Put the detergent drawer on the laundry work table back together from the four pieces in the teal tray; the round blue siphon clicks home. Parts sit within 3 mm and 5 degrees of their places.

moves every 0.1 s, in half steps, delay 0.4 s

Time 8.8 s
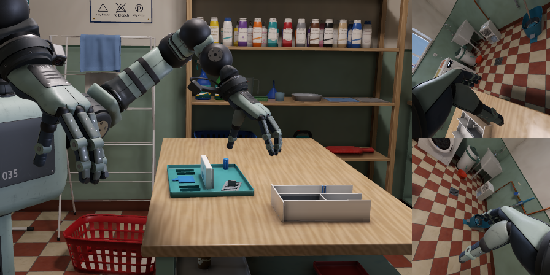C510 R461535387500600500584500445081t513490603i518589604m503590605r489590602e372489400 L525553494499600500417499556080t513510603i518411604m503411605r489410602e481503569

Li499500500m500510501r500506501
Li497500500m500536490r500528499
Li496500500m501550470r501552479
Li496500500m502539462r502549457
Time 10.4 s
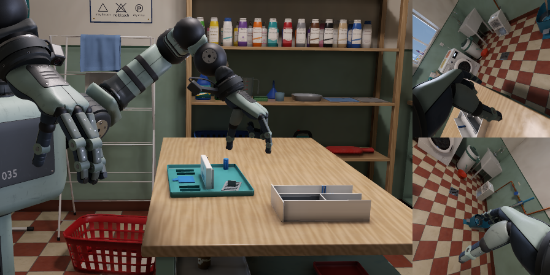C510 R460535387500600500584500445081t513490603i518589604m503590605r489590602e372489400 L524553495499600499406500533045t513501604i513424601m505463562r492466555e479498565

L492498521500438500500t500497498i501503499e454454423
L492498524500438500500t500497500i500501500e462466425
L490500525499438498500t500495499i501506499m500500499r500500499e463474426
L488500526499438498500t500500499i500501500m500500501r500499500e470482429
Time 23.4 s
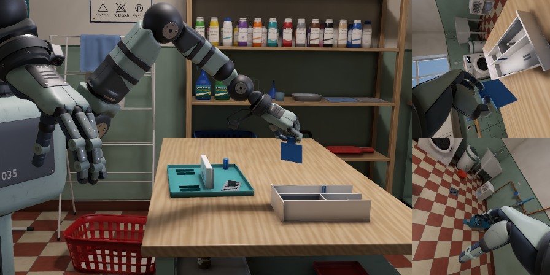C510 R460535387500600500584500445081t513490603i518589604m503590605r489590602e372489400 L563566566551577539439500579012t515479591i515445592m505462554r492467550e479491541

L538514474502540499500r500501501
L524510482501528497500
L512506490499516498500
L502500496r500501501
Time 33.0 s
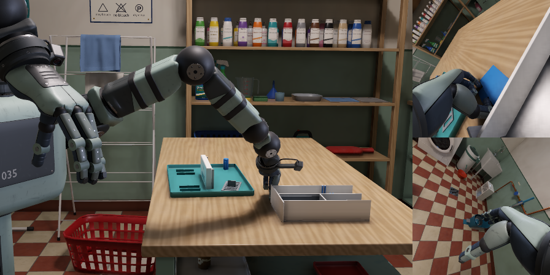C510 R460535387500600500584500445081t513490603i518589604m503590605r489590602e372489400 L550608578500600500476500403015t514480590i514441591m505464562r492466556e494512531

Lt500501500i500501500
Lt500497499i500502499m500500498r500500498
Lm500500497
Lt500495499i500504499r500500497
Li501504499m500500497
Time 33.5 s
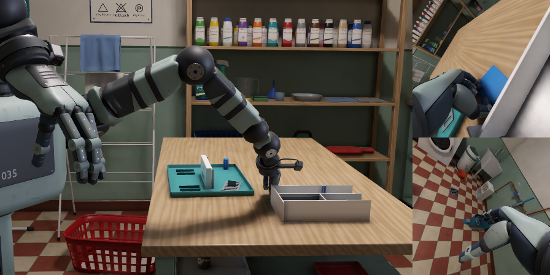C510 R460535387500600500584500445081t513490603i518589604m503590605r489590602e372489400 L550608578500600500476500403013t514480590i515445591m505464562r492466556e494512531

Lt501497499m500500497r500500498
Lr500500498
Lt500497499m500500497r500500498
L498498501
L498492501r500500498
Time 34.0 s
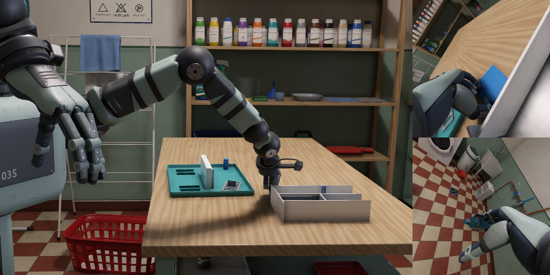C510 R460535387500600500584500445081t513490603i518589604m503590605r489590602e372489400 L550608577500600500476500403012t514478590i515444591m505463558r492466552e494512531

L498484501
L498476501m500499499r500499498
L497470499
L496466500
L496464500
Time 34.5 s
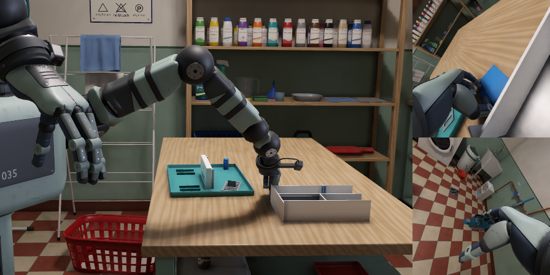C510 R460536387500600500584500445081t513490603i518589604m503590605r489590602e372489400 L550607577500600500475500403012t514478591i515444591m505463555r492466550e493511531

L497462499
L498466501
L498476501
L498486501
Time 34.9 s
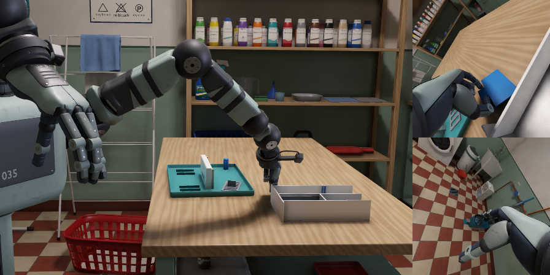C510 R460535387500600500584500445081t513490603i518589604m503590605r489590602e372489400 L550601577500600500475500403012t514478591i515444591m505463554r492465548e491506531

L498492501
hold
hold
hold
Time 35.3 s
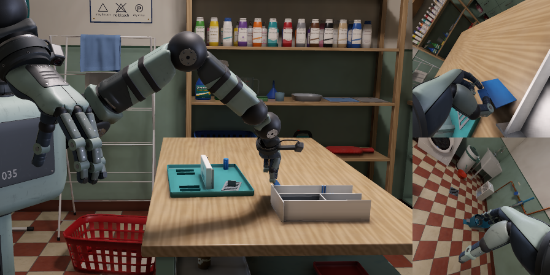C510 R460535387500600500584500445081t513490603i518589604m503590605r489590602e372489400 L550595577500600500475500403012t514478591i515444591m505462554r492465548e489503531

Lr499501501
hold
hold
Lr500501501
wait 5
L506494498504500514500
L516490495508500531500
L525486491512500545500
L530484491511498552500
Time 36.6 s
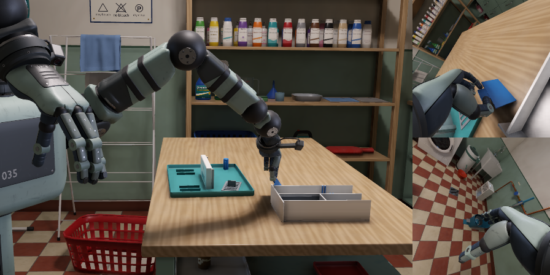C510 R460535387500600500584500445081t513490603i518589604m503590605r489590602e372489400 L550595578500600500475500403012t514478591i515444591m505462554r491467550e489503531

L525486491510500546500
L519488493508500535500
L516488492506500532500
L514480491505508527500
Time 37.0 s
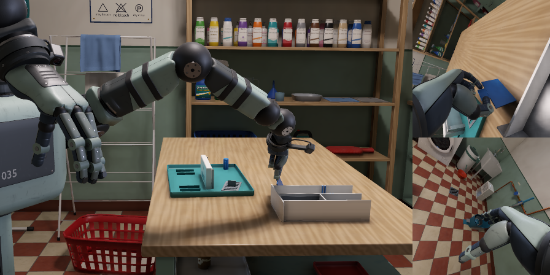C510 R460536387500600500584500445081t513490603i518589604m503590605r489590602e372489400 L554592577475596507476500403012t514478591i515444591m505462554r491467550e496519526

L511456488506524517500
L511438484504540507500
L508442479501552502500
L508456479502558499500
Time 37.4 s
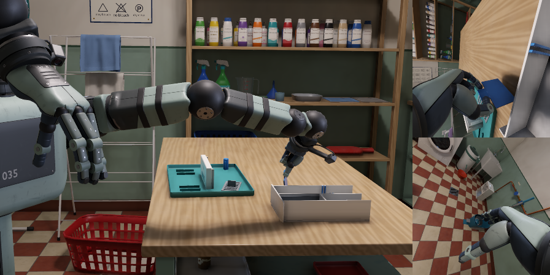C510 R460535387500600500584500445081t513490603i518589604m503590605r489590602e372489400 L558590576449585513475499403012t514478591i515444591m505462554r491467550e501537530

L510468482502560499500
L511476484500560500500e463450452
L511480484500560500500e465458460
L510480482502560499500
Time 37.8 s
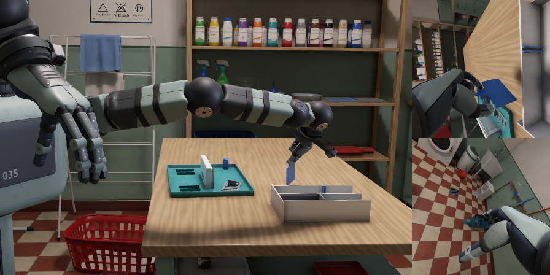C510 R460536387500600500584500445081t513490603i518589604m503590605r489590602e372489400 L561579573451581531445499416012t514478591i515444591m505462554r491467550e496523518

L510482482502560499500
L511484484500560500500
L512486485500560500500
L512488485499560498500
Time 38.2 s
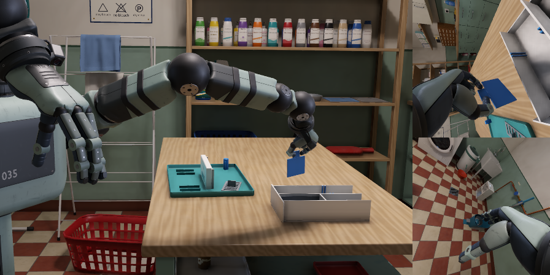C510 R460535387500600500584500445081t513490603i518589604m503590605r489590602e372489400 L564574569470581550414499449012t514478591i515444591m505462554r491467550e488512509

L512490485499560498500
L510490486500560500500
L509492487500560500500
L511494488500560500500
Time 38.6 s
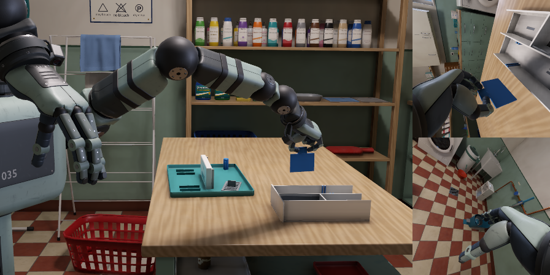C510 R460535387500600500584500445081t513490603i518589604m503590605r489590602e372489400 L568571565495581558400499493012t514478591i515444591m505462554r491467550e484505509

L511496488502560499500
L511496488502560499500
L511498488501560502500
L512498490501560502500
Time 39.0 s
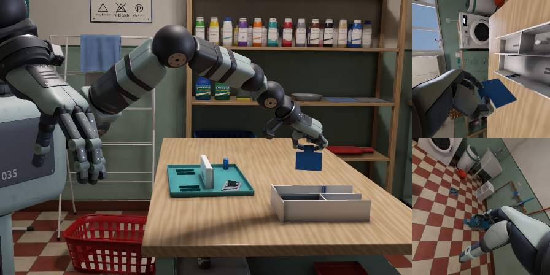C510 R460535387500600500584500445081t513490603i518589604m503590605r489590602e372489400 L571570562521582553407500537012t514478591i515444591m505462554r491467550e483500518

L512500490500560500500
L513504487500560500500
L514508484498560501500
L512512485498558501500
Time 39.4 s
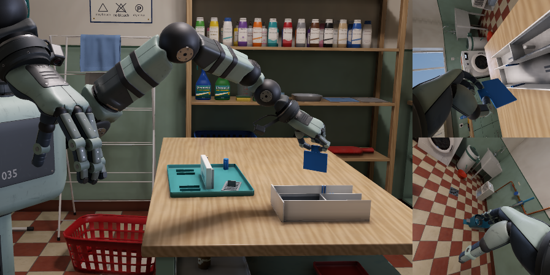C510 R460535387500600500584500445081t513490603i518589604m503590605r489590602e372489400 L575569558542582539433499574012t514478591i515444591m505462554r491467550e487500533

L509516487501548502500
L506516491500536500500
L504512495499522498500
L500508500501510497500
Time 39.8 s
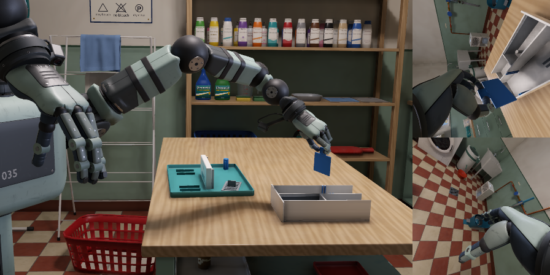C510 R460535387500600500584500445081t513490603i518589604m503590605r489590602e372489400 L579570555555582516473500596012t514478591i515444591m505462554r491467550e493512553

hold
hold
hold
hold
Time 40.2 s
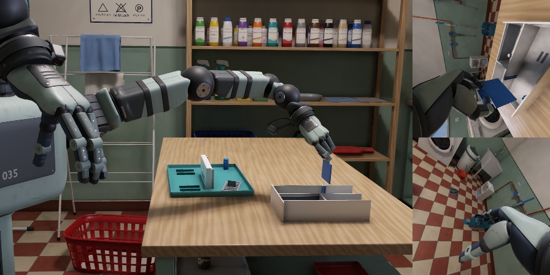C510 R460535387500600500584500445081t513490603i518589604m503590605r489590602e372489400 L581574554557582503496500600012t514478591i515444591m505462554r491467550e495528565

hold
hold
L494496499
hold
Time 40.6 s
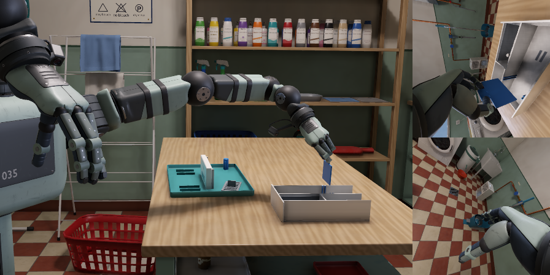C510 R460535387500600500584500445081t513490603i518589604m503590605r489590602e372489400 L581574553558582503496499600012t514478591i515444591m505462554r491467550e495528565

hold
L494498499
hold
hold
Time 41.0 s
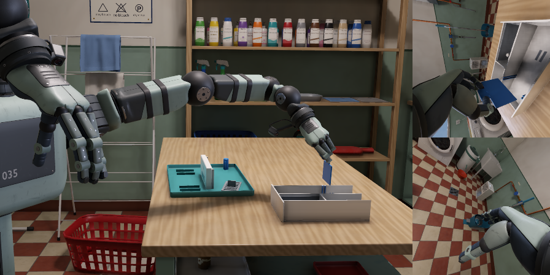C510 R460535387500600500584500445081t513490603i518589604m503590605r489590602e372489400 L581574554558582503496499600012t514478591i515444591m505462554r491467550e495527564

hold
hold
hold
L500512496501498497500e501486487
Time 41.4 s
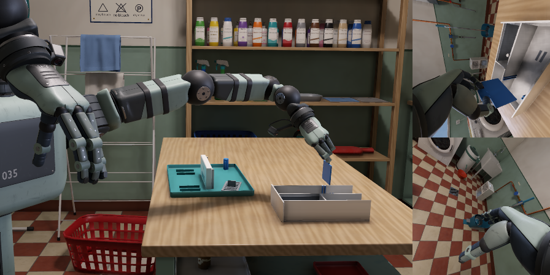C510 R460535387500600500584500445081t513490603i518589604m503590605r489590602e372489400 L581574553558582503496499600012t514478591i515444591m505462554r491467550e495527564

L502524496501496494500e502478477
L499520498501498494500
L497510499
L496504500
hold
L497498499
